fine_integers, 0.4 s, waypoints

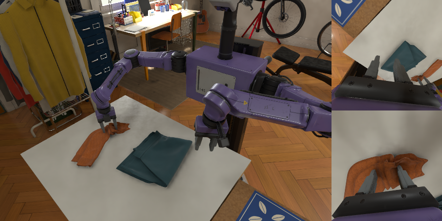R 490 -414 820, 0 0 -100, -88 47 -1, 56. L 460 158 1033, 0 -17 -99, 63 -77 13, 40. Base. Camera 904 400 1567, -58 -54 -60, -65 76 -5
48987,-41373,81974,-16168,26899,-65,5635,46021,15818,103308,28081,9951,-907,3990,0,0,0

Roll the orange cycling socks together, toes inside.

49009,-41361,81519,-16166,26897,-69,5637,46021,15794,103308,28081,9953,-908,3990,-1,-1,1
